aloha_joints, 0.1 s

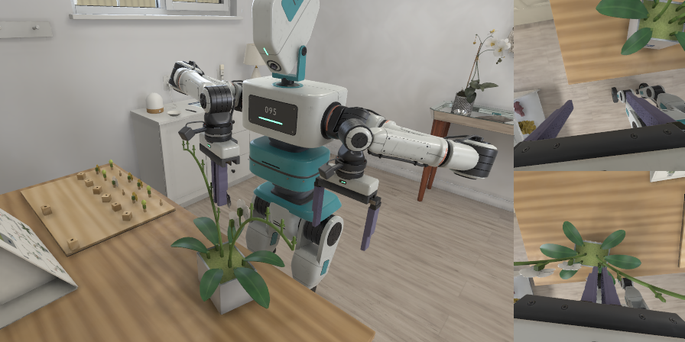R joints 112 -7 -99 66 -66 88 86, 450 100 275, 1 2 -100, -25 -97 -2, 9. L joints 127 93 -112 136 -80 101 -135, 280 359 217, 0 0 -100, 0 -100 0, 128. Torso joints 394. Base. Camera 929 673 713, -66 -61 -43, -69 72 2
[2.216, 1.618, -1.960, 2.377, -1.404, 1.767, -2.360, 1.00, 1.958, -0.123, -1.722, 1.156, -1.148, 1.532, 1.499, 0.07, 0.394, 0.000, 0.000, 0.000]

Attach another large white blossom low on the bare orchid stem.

[2.216, 1.618, -1.960, 2.377, -1.404, 1.767, -2.361, 1.00, 1.953, -0.127, -1.725, 1.135, -1.151, 1.535, 1.484, 0.00, 0.394, 0.000, 0.000, 0.000]
